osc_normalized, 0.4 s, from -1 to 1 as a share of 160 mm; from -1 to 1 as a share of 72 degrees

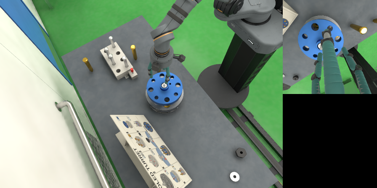R 617 3 210, 4 -2 -100, 9 -100 3, 79. Base. Camera 876 463 1122, -12 -42 -90, -86 49 -11

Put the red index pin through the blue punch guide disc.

[0.195, -0.453, -0.136, 0.006, 0.009, -0.043, 0.41, 0.000, 0.000, 0.000]
